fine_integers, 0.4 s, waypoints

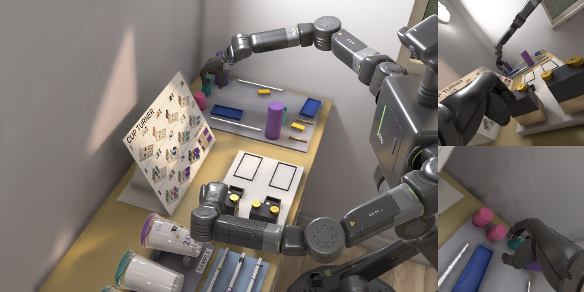R 528 -591 922, -8 -13 -99, 91 -40 -2, 38, tips 15 20 124, 24 73 126, 7 74 126, -10 40 66, -22 39 59. L 536 37 917, -16 -52 -84, 18 82 -54, 0, tips 21 -44 80, 17 -51 125, 6 -43 75, -10 -40 67, -22 -39 60. Base. Camera 669 1135 2029, -8 -77 -63, -100 6 6
52836,-59061,92217,25724,16768,-2068,3850,1510,2021,12430,2417,7336,12573,681,7406,12570,-1021,4026,6572,-2154,3899,5921,53615,3664,91712,-3311,-28991,8529,0,2104,-4424,8036,1669,-5080,12537,590,-4340,7461,-968,-4035,6652,-2237,-3865,6014,0,0,0

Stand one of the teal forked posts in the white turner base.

54925,-68149,91403,26466,15176,-2265,3867,1501,2038,12429,2412,7330,12575,699,7451,12534,-1025,4021,6563,-2096,3824,5870,53444,3412,90250,-3271,-29009,8282,0,2112,-4442,7992,1570,-5376,12534,619,-4341,7540,-962,-4011,6708,-2279,-3863,6084,4,12,0
